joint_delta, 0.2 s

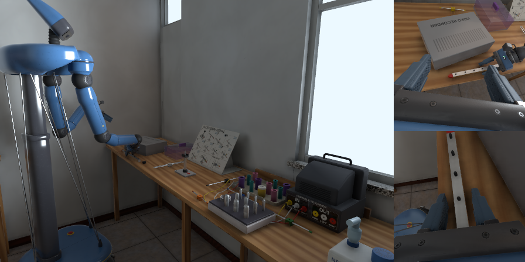R joints -9 12 70 47 -68 99, 536 12 21, 17 72 -67, 97 -23 0, 42. L joints 21 -2 132 42 -91 141, 503 215 284, 67 -46 -57, -57 -82 0, 94. Torso joints 736. Base. Camera -625 -1665 578, 76 63 -18, 64 -77 1

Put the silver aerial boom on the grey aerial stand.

R499501499500501500460 B500500500
